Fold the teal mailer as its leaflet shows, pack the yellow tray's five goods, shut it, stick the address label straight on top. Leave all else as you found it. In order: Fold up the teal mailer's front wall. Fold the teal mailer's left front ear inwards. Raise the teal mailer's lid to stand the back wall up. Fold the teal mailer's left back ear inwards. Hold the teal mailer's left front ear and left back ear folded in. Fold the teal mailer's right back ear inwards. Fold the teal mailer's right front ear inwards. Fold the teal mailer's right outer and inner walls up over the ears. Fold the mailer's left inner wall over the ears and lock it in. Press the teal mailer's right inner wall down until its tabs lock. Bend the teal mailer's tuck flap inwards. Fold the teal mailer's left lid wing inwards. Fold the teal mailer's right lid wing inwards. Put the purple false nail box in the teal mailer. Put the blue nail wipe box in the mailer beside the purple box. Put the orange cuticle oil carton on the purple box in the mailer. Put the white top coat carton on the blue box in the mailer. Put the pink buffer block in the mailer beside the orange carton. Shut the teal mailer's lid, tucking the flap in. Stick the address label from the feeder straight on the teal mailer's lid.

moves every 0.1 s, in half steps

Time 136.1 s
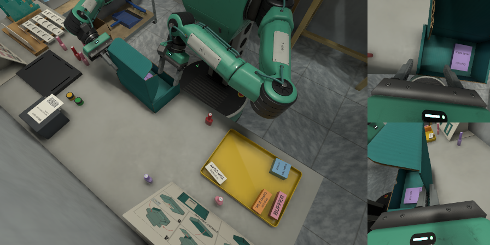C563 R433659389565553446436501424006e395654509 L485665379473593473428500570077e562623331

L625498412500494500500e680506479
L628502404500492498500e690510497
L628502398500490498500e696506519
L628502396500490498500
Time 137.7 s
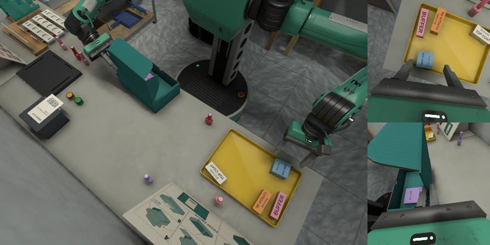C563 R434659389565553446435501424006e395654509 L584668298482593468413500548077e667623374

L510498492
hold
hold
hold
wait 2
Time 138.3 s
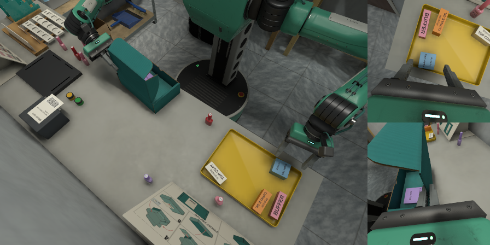C563 R434659389565553446435501424006e395653509 L585668297482593467412500548077e667623374

L496496504
hold
hold
hold
L500526498
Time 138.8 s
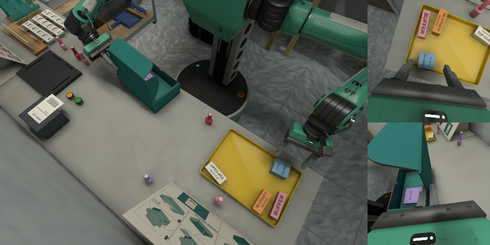C563 R434659389565553446435501424006e395653509 L584668297482593467412500548077e667623374

L500556494
L500564492
L500562494500498500500
L500554498
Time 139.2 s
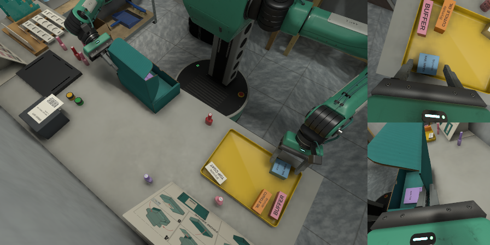C563 R434659389565553446435501424006e395653509 L585681296482593468412500548077e666623373

L500544502498500500472
L500526504
hold
hold
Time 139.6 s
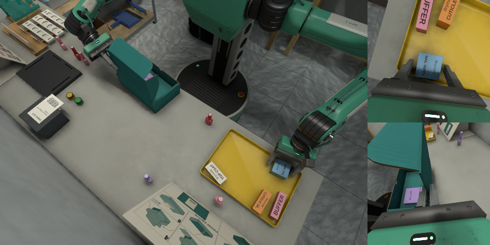C563 R434659389565553446435501424006e395653509 L585688296482593467412500548077e666622372

hold
hold
hold
hold
L500492502500500500495
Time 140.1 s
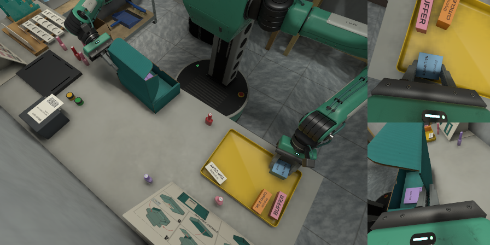C563 R434659389565553446435501424006e395653509 L585688296482593467412500548054e666622372

L500462502
L500428504
L492410512e500508498
L476410524500502500500
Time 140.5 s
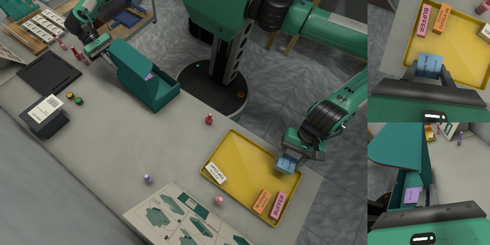C563 R434659389565553446435501424006e395654509 L583672297482593467412500548054e666623373

L447438545500504500500
L421468569500506500500
L403488584500508500500
L392494594502510500500
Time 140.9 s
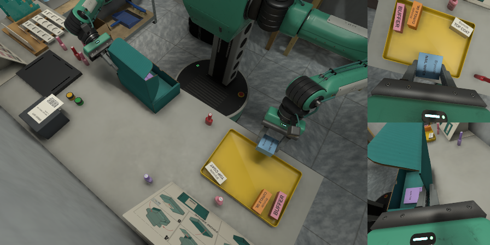C563 R434659389565553446435501424006e395654509 L565666312481593468415500552054e662623367

L388494598502510500500
L386496600500510502500
L388496600500510502500
Re500500500 L388496600500510500500e395500416
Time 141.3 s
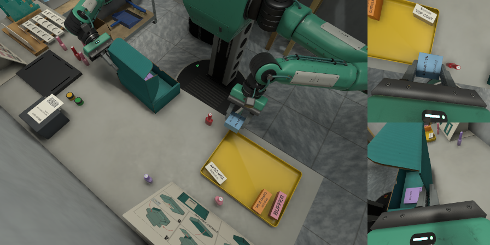C563 R434659389565553446435501424006e395654509 L540665334478593469419500558054e647625352

L390496596500508500500
L388494598500508500500
L388496600502510500500
Re500500498 L390496598502510500500e335494445
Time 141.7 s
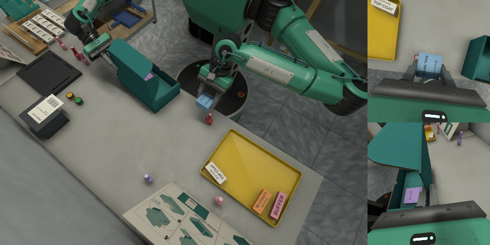C563 R434659389565553446435501424006e395653509 L515665356477593471423500564054e616625335

L388496598500510500500e327488459
L390496594500510502500e328492479
L391500588500508502500e332500495
L393504574e346498510
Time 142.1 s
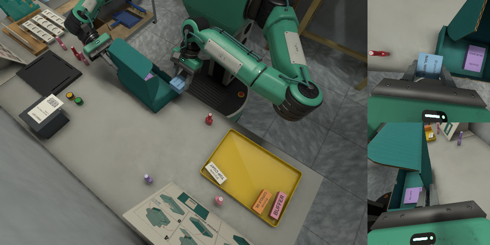C563 R434659389565553446435501424006e395653509 L490665375475593472427500568054e578623329

L397510560500504500500
L405512549
L431510533
L456506519
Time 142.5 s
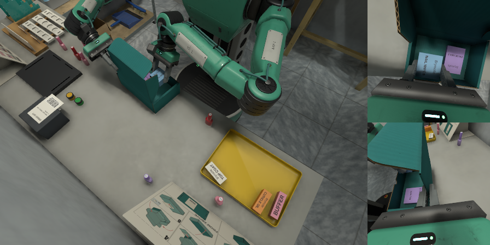C563 R434659389565553446435501424006e395653509 L472667385475593472428501569054e552623334

L480502508
hold
hold
hold
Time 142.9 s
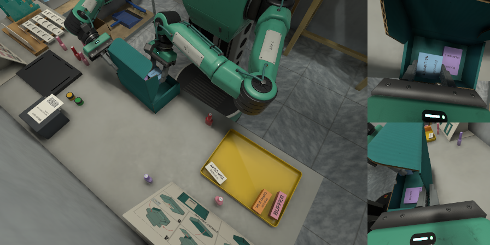C563 R434659389565553445435501424006e395653509 L470668385474593473428500569054e550624335

hold
hold
L502498498
L504500498
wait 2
L502498500
hold
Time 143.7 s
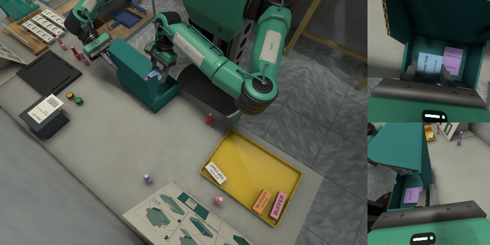C563 R434659389565553446435501424006e395653509 L471668385474593473428500569054e550624335

L500512498
L496540494
L492562492
L492570490e504534500
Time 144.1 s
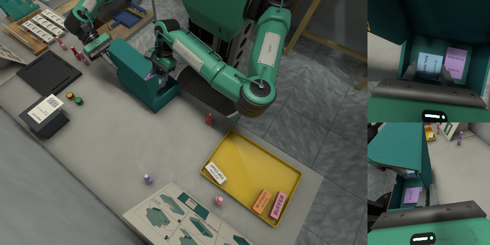C563 R434659389565553446435501424006e395653509 L469676384475593473428501569054e550629335

L494564494
L498548498
L500532500500500502515
L502514500500500500509
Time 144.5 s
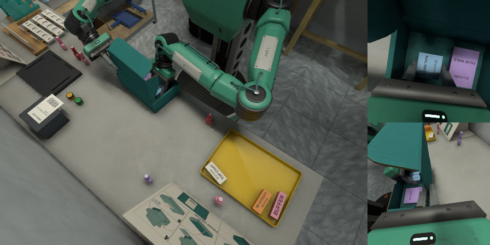C563 R434659389565553446435501424006e395653509 L468688383474593473428500569060e551635335

hold
hold
L502482500
L502450500
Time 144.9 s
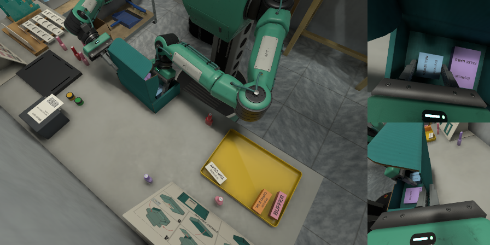C563 R434659389565553446435501424006e395653509 L469687382475593473428501569063e551634335

L506422504
Re500500496 L514410510e500450498
L532420505e516454492
L558448489e550472485
